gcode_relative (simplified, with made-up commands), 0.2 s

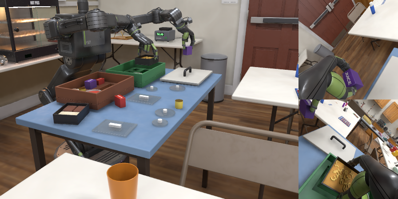R 396 128 120, 6 0 -100, 98 21 5, 88, tips 15 -5 125, 23 99 126, 6 97 125, -10 43 56, -22 42 51. L 484 426 146, 0 0 -100, -21 -98 0, 43, tips 15 -17 124, 24 -75 125, 7 -75 125, -10 -42 56, -22 -42 51. Base. Camera 1354 -1078 417, -58 74 -34, 79 62 -1

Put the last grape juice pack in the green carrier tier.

T1 G91 G1 X-0.3 Y0.3 Z-20.1 A0.6 B0.1 C0.1 S73.3
T2 G91 G1 X0.0 Y0.0 Z0.0 A0.0 B0.0 C0.0 S28.0
